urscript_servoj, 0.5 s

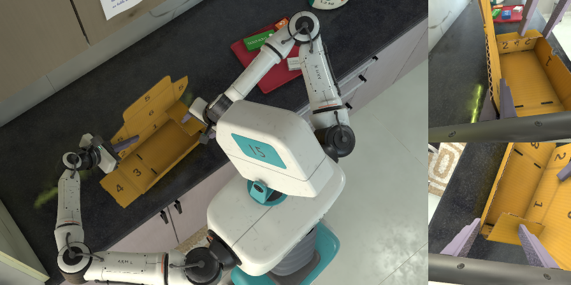R joints 115 30 -112 127 -100 67 -5, 412 -74 87, 36 9 -93, 90 23 37, 80. L joints 87 46 -102 81 -33 54 -81, 530 90 75, 0 -82 -57, -100 -1 1, 3. Torso joints 316. Base. Camera -130 371 1619, 28 -27 -92, -70 -71 0
servoj([2.0113, 0.5247, -1.9506, 2.2221, -1.7475, 1.1763, -0.0897]) # right
rq_move(96) # right
servoj([1.5183, 0.8033, -1.7730, 1.4050, -0.5768, 0.9366, -1.4146]) # left
rq_move(250) # left
set_torso([0.316])
set_base([0.000, 0.000, 0.0000])

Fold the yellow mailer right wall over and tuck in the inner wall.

servoj([1.9792, 0.4896, -1.9445, 2.1355, -1.7115, 1.1655, -0.1496]) # right
rq_move(114) # right
servoj([1.5175, 0.8036, -1.7741, 1.4065, -0.5791, 0.9313, -1.4142]) # left
rq_move(255) # left
set_base([0.000, 0.000, 0.0005])
